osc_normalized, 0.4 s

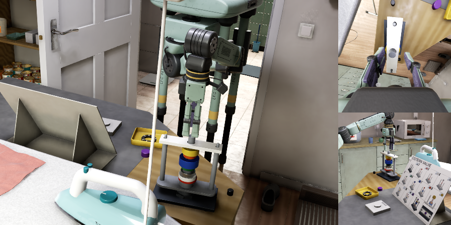R 742 320 242, 0 0 -100, -92 -39 0, 49. Camera 1670 732 760, -80 -42 -43, -50 86 8

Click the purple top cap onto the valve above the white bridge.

[-0.189, -0.350, -0.023, 0.001, 0.006, 0.287, 0.18]
